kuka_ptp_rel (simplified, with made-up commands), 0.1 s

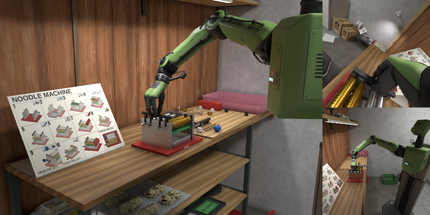R joints -50 116 72 52 72, 458 -485 153, 0 1 -100, 58 82 1, 8, tips 15 34 124, 24 57 125, 6 57 125, -10 43 55. Torso joints 699. Base. Camera 373 794 469, 5 -97 -22, -100 -5 0

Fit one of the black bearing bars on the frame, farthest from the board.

PTP_REL {A1 -0.37, A2 0.15, A3 0.18, A4 -0.51, A5 -0.04}
GRIP(0.0)
